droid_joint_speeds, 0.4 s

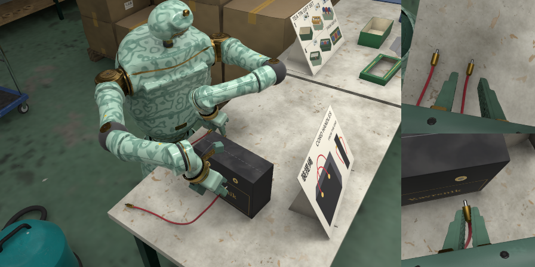R joints 108 23 -69 50 -114 108 -113, 705 -146 143, 7 49 -87, 95 23 21, 11. L joints 111 10 -90 109 -129 139 158, 397 49 61, -13 35 -93, 94 34 0, 32. Torso joints 163. Base. Camera 1243 -482 913, -67 36 -65, 52 85 -7

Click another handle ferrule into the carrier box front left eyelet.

[0.41, -0.04, -0.20, -0.17, 0.01, 0.48, -0.11, 1.00, 0.00, 0.00, 0.00, 0.00, 0.00, 0.00, 0.00, 0.71, 0.000, 0.000, 0.000, 0.000]
